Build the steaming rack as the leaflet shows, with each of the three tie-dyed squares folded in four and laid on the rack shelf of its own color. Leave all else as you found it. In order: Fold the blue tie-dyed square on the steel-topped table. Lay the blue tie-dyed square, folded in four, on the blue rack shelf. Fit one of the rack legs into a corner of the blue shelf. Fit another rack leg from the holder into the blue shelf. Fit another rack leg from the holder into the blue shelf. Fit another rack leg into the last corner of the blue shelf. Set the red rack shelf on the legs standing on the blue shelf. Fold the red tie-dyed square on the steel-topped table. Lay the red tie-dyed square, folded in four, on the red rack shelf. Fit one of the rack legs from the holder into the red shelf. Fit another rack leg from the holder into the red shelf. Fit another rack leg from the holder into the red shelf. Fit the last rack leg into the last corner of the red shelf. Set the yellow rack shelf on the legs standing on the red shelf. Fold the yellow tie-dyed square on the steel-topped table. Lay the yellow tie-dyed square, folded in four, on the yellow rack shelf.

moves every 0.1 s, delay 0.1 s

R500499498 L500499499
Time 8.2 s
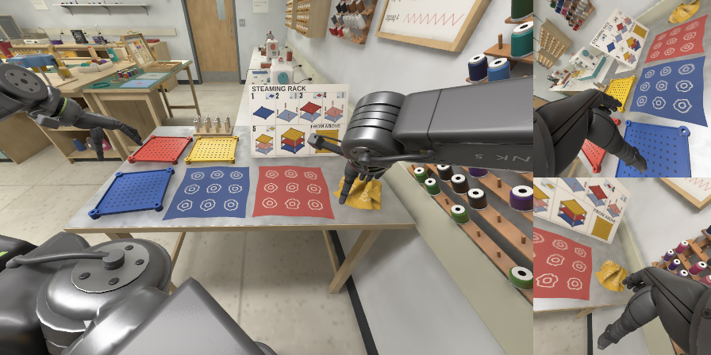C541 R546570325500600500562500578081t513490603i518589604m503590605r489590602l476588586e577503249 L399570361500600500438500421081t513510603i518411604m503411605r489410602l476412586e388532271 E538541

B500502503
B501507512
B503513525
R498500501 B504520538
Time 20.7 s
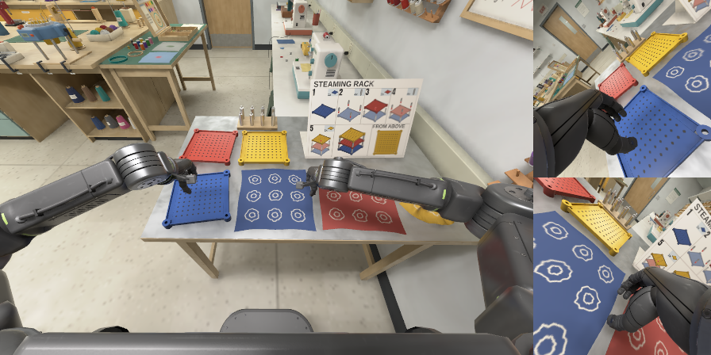C550 R537626346500600500500500600037t513515604i518564606m503564605r490564602l477566592e605571288 L447608335500600500500500400037t513485604i518436605m503436605r490435602l477434592e383572272 E500550

R500502499 L552530516e536500545
R500503499 L552531516e539497544
L549531514e540493541
R501502499 L545529512e539493536
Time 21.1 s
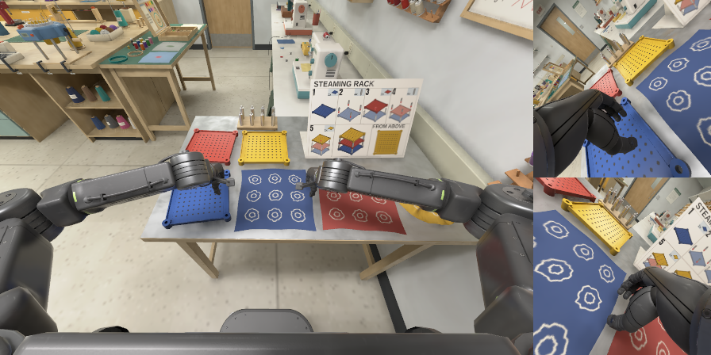C550 R537627346500600500500500600037t513515604i518564606m503564605r490564602l477566592e605572288 L465618341499600500500500400037t513485604i518436605m503436605r490435602l477434592e395572288 E500550

L536524510e533492528
L527518507e527492521
L516511504e517492513
hold
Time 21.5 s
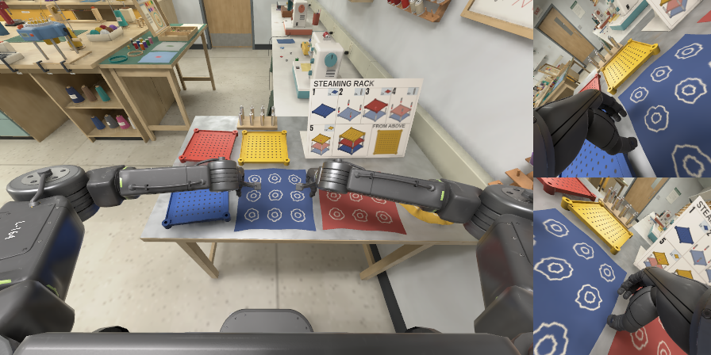C550 R537628345500600500500500600037t513515604i518564606m503564605r490564602l477566592e604572288 L478626345499600500500500400037t513485604i518436605m503436605r490435602l477434592e407569299 E500550

hold
L500500499
hold
hold
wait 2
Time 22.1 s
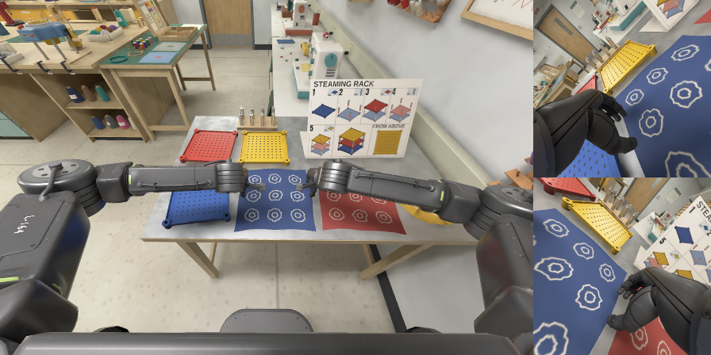C550 R537628346500600500500500600037t513515604i518564606m503564605r490564602l477566592e605572288 L481628346500600500500500400037t513485604i518436605m503436605r490435602l477434592e409568300 E500550

R499499499 L499499498
R498499499
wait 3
R500502499 L500501499e500498501
R500505499 L500504499e501496502
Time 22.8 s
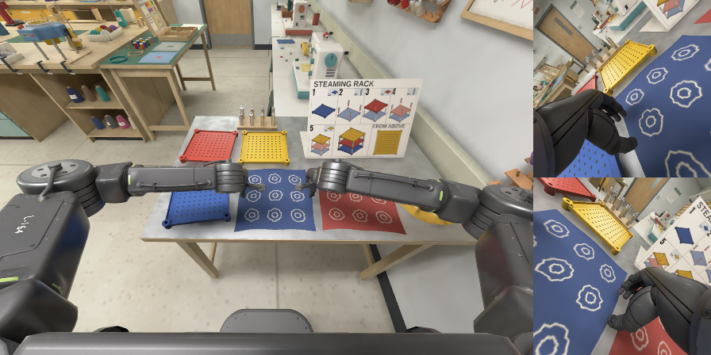C550 R537628346500600500500500600037t513515604i518564606m503564605r490564602l477566592e604572288 L480628345500600500500500400037t513485604i518436605m503436605r490435602l477434592e409568300 E500550

R499510499 L500509499e503496503
R499513499 L499514499e502498502
R499515498 L499515499e503503501
R499515498500499500500 L499515500e504505501
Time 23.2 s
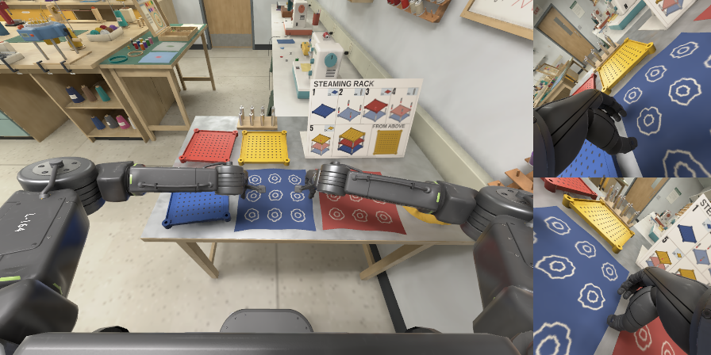C550 R537631346500600500500500600037t513515604i518564606m503564605r490564602l477566592e604573288 L480631345500600500500500400037t513485604i518436605m503436605r490435602l477434592e410567301 E500550

R499512499 L500512499
R499509499 L500509499500500499500
R499505499
hold
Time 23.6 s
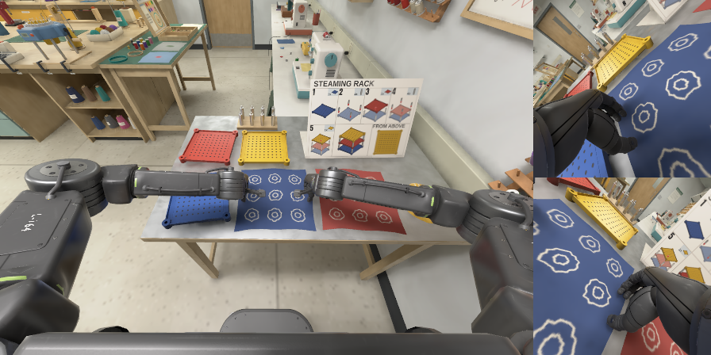C550 R536635345500600500499500600037t513515604i518564606m503564605r490564602l477566592e603575288 L480635345500600500500500400037t513485604i518436605m503436605r490435602l477434592e410569301 E500550

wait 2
L500500499
R500500499
L500501499
R500501499
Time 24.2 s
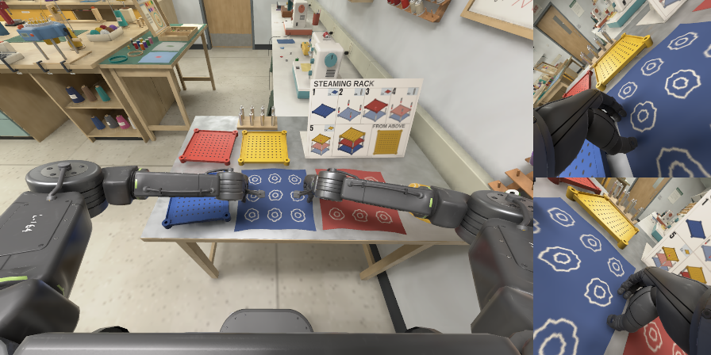C550 R536636345500600500499500600037t513515604i518564606m503564605r490564602l477566592e603576288 L480636345500600500500500400037t513485604i518436605m503436605r490435602l477434592e410569301 E500550

R500501499 L500501499
R500502499 L500501499
L500502499
R500501499
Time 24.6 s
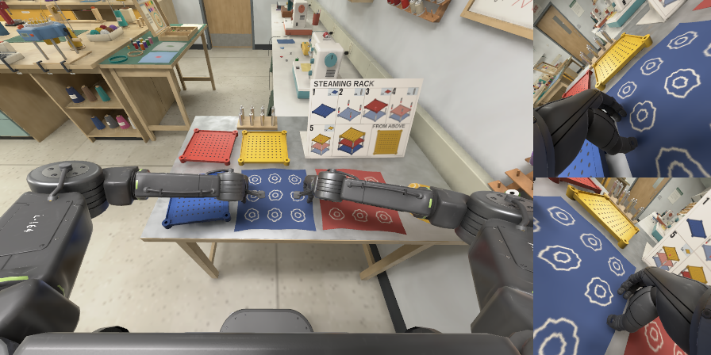C550 R536637345500600500499500600037t513515604i518564606m503564605r490564602l477566592e603576288 L480637345500600500500500400037t513485604i518436605m503436605r490435602l477434592e410569301 E500550

R500502499 L500501500
L500502500
R500501499
Lm500500501
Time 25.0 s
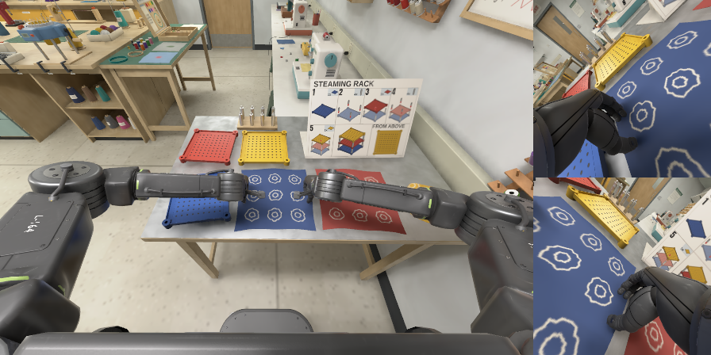C550 R536637346500600500499500600037t513515604i518564606m503564605r490564602l477566592e603576288 L480637346500600500500500400037t513486604i518436605m503436605r490435602l477434592e411570301 E500550

Ri500500499 L499501499
Lm500499501
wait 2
Rt500502500i500499500m500498500r500497500l500498500 Lt500497500i500503500m500502500r500503500l500501500
Rt500505500i500497500m500495500r500495500l500496500 Lt500495500i500505500m500505500r500505500l500504500
Rr500495500l500496500 Lr500505500
Ri500497500m500496500r500495500l500496500 Lt500496500i500505500m500505500r500505500l500504500
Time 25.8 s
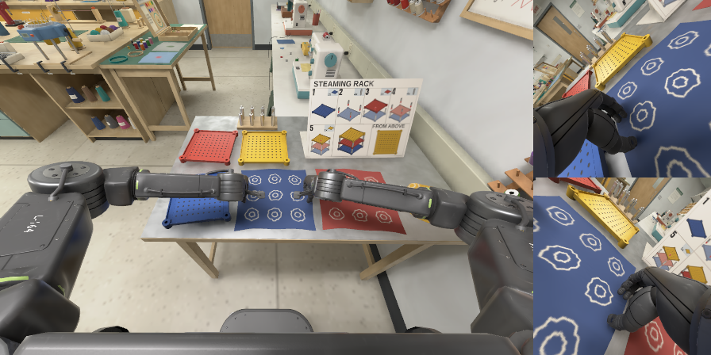C550 R536637346500600500499500600033t513517604i518562605m503561605r490561602l477564592e603576288 L480637346500600500500500400032t513483604i518439605m503439605r490439602l477436592e410570301 E500550

Rt500504500i500497501m500496500r500495500l500495500 Lt500496500i500505500m500505500r500505500l500504500
Rt500504500i500497501m500496500r500495500 Lt500496500i500505500r500505500l500504500
Ri500496500m500496500r500495500l500495500 L500501500t500496500i500505500m500505500r500505500l500504500
Rt500504500i500495500m500496500r500495500l500495500 Lt500495500i500505500m500505500r500505500l500505500
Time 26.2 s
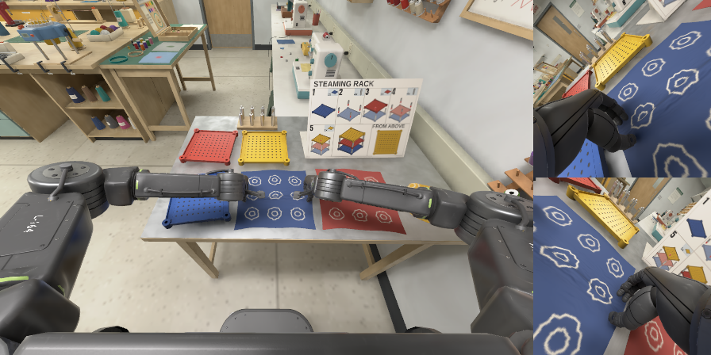C550 R536637346500600500499500600025t513520604i518559606m504557605r490555602l477559592e603576288 L480637346501600500500500400023t513480605i518445605m503444605r490445602l477441592e410570301 E500550

Rt500504500i500494500m500496500r500495500l500494500 Lt500495500i500505500r500505500l500505500
Rt500505500m500496500r500495500l500494500 Lt500495500i500506500m500505500r500505500l500505500
Rt500505500i500494500m500496500r500495500l500494500 Lt500495500i500506500m500505500r500505500l500506500
R500501499t500505500i500494500m500496500r500495500l500494500 Lt500495500i500506500m500505500r500505500l500506500
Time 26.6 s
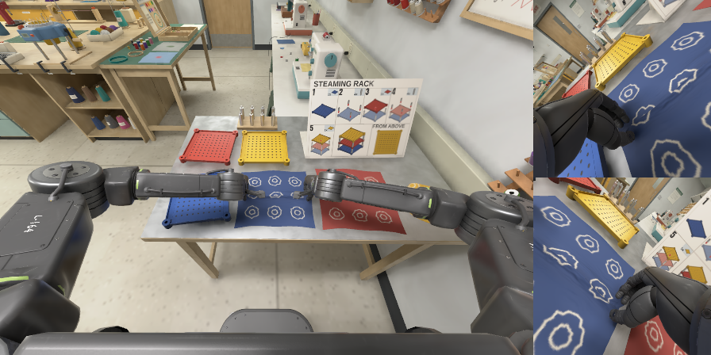C550 R536637346500600500499500600017t513524605i518554606m504552605r490549602l476552592e603576288 L480637346501600500500500400013t513475605i518450606m504450605r490451602l477447592e411570301 E500550

Rt500505500i500494500m500495500r500494500l500494500 Lt500495500i500507500m500505500r500506500l500506500
R500501499t500505500i500493499m500495500r500494500l501494500 Lt500495500i500507499m500505500r500506500l500506500
Rt500505500i500493499m500495500r500494500l501494500 L499501498t499494500i500507498m500505500r500506500l500506500
Rt500505500i500494500m500495500r500495500l501495500 Lt499494500i500507498m500505500r500505500l500506500
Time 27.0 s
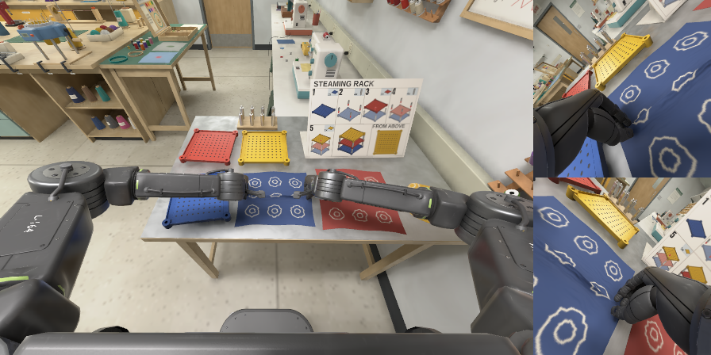C550 R536637346500600500499500600005t513529605i518547605m504546605r490542603l477544592e603576288 L480637346501600500500500400003t513471605i518456606m503456605r489457603l477454592e410570301 E500550

Rt500506500i500495500m500495500 Lt500492499m500506499l500505499
Rt500506500i500494499m500495500 Lt500489496i499506498m500504498
Rt500507499i500494498m500495500 Lt502474489i498514494m501508496
Ri500497499m500499499 L500501499t504462480i497521490m501511494
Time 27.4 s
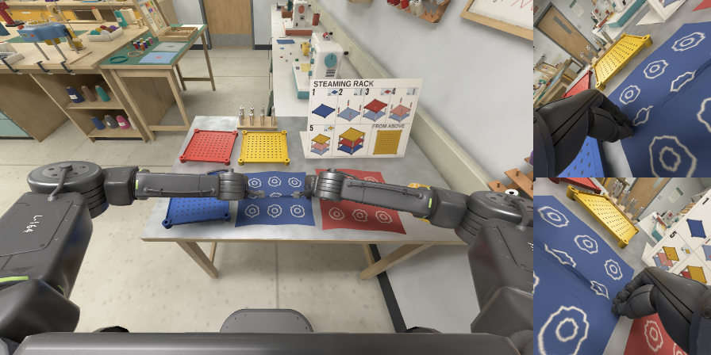C550 R536637346500600500499500600000t513532606i518541605m503542606r490538603l477540592e603576288 L480637346500600500500500400000t513468605i518458605m503458606r489461603l477460591e410570301 E500550

R500501500t501519493i499492497m500495497 L500500500t506466479i498521489m501510494
Rt503532484i498485492m501492495 L500500500t507468480
R500500499t505538477i497480489m501489494
L500501499t507471481i498517490
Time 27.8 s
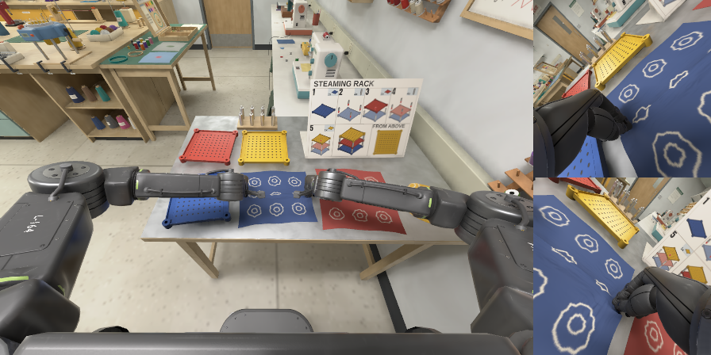C550 R536637346500600500499500600000t511540603i518540605m504539605r490538603l477540592e603576288 L480637346500600500500500400000t511460603i518463604m503460605r489461603l477460591e410570301 E500550

R500500499t506531480
Rt506530480
R499501499
R499502499
hold
R500501499
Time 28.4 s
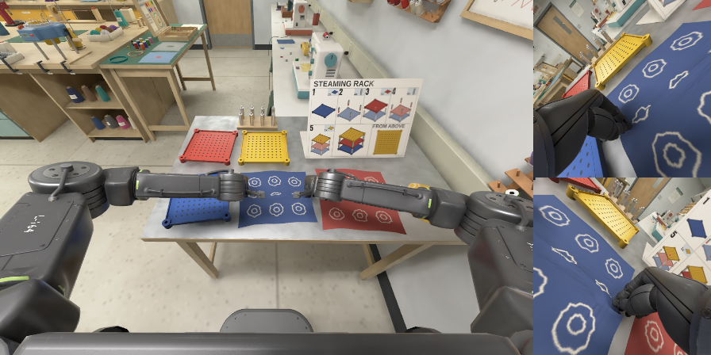C550 R536637346500600500499500600000t511542603i518539604m504540605r490538603l477540592e603576288 L480637346500600500500500400000t511459602i517463604m503460605r489461603l477460591e410570301 E500550

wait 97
R500498499499500500500 L499498499499500500500
R500494499498500500500 L499494499
R500489499498501500500 L500489499498501500500
R499483499497501500500 L500484499497501500500
R499480498496500500500 L500480498496500500500
